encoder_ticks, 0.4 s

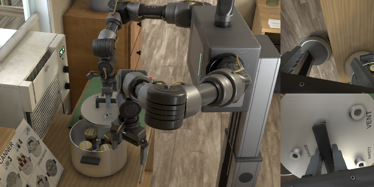R joints 85 29 -108 105 -71 -9 -9, 474 -204 208, 0 0 -100, -9 -100 0, 22. L joints 117 49 -118 133 -73 8 -139, 400 315 370, 0 0 -100, 77 -64 0, 110. Torso joints 904. Base. Camera 441 1367 1334, -6 -82 -56, -100 6 2
3019,2373,817,3246,1235,1945,1950,22,3375,2605,709,3564,1215,2139,471,110,904,0,0,2048

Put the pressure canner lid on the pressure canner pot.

3019,2214,830,3111,1227,1984,2281,0,3373,2606,709,3567,1216,2135,474,110,906,0,0,2048
